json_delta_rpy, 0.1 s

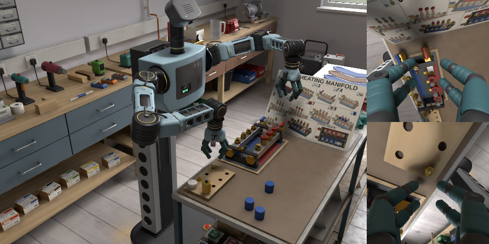R 328 -123 85, -6 13 -99, -89 -46 0, 27, tips 19 -22 131, 19 22 131, -19 21 131, -19 -22 131. L 462 281 231, 0 0 -100, 97 -26 0, 37, tips 19 27 131, 19 -27 131, -19 -26 131, -19 27 131. Base. Camera 995 -1211 889, -54 71 -46, 80 60 -2

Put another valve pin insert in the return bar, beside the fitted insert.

{}
